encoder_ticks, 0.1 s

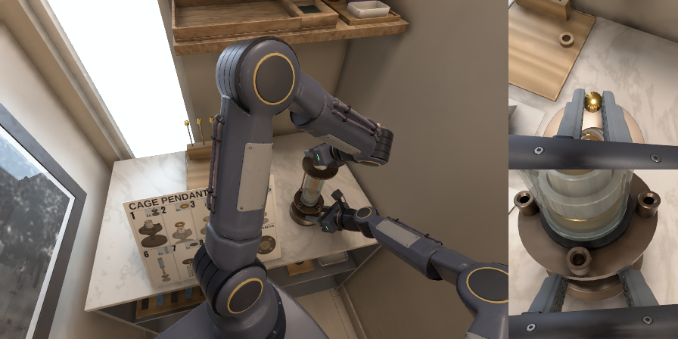R joints -18 90 24 65 3 22 -82, 453 287 767, -8 71 -70, 99 12 0, 50. L joints 0 24 6 108 -72 75 -53, 448 363 1030, 8 70 -71, 99 -11 0, 17. Torso joints 531. Base. Head 54 50. Camera 17 63 1541, 38 52 -77, 81 -59 0
1842,3077,2323,2784,2088,2296,1118,50,2043,2322,2112,3274,1223,2907,1447,17,531,0,0,2048,2661,2617

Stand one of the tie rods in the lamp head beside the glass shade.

1838,3086,2317,2775,2086,2297,1120,50,2043,2323,2112,3272,1224,2907,1447,30,531,0,0,2048,2659,2616
